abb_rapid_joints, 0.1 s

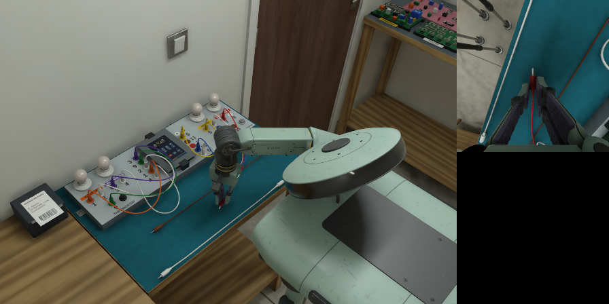R joints 83 102 -66 135 -65 97 -58, 525 -66 908, 0 0 -100, 92 40 0, 12. Torso joints 583. Base. Camera -166 676 2112, 48 -52 -70, -70 -71 5
MoveAbsJ [83.3,102.3,-66.2,135.0,-64.6,97.3,-57.7], vmax, fine, tool0;
g_MoveTo 11.6;
Set_torso [583.4];
Set_base [0.0,0.0,0.0];

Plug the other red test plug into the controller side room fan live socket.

MoveAbsJ [82.7,106.6,-63.5,131.5,-60.8,98.4,-52.1], vmax, fine, tool0;
g_MoveTo 9.9;
Set_base [-0.1,0.0,0.0];
